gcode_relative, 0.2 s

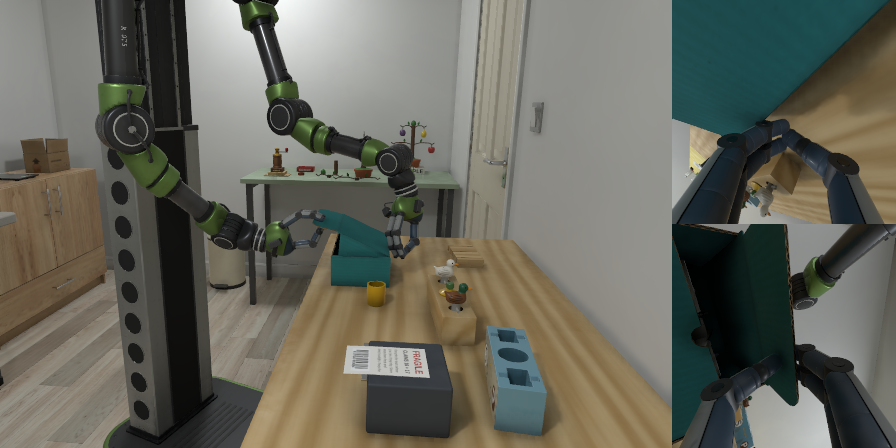R 386 38 141, 84 33 43, -40 -16 90, 0, tips 0 -10 143, 12 5 146, -12 6 146. L 576 110 68, 4 -52 -85, 52 74 -42, 0, tips 0 6 145, 12 -3 146, -12 -3 146. Base. Camera 923 -987 423, -42 87 -24, 90 44 1

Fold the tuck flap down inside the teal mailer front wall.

T1 G91 G1 X8.7 Y3.5 Z12.1 A1.4 B-3.0 C-0.1 S0.0
